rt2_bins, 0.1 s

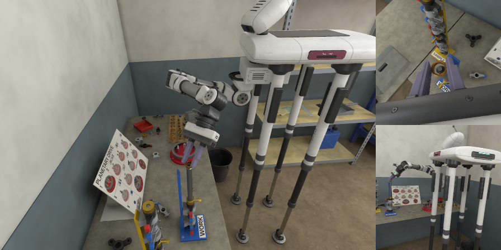R 478 534 393, 37 60 -71, 85 -53 0, 26. Base. Camera 434 1014 845, 8 -84 -54, -100 -7 -3

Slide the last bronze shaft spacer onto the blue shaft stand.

0 128 127 123 128 128 128 216 128 128 128
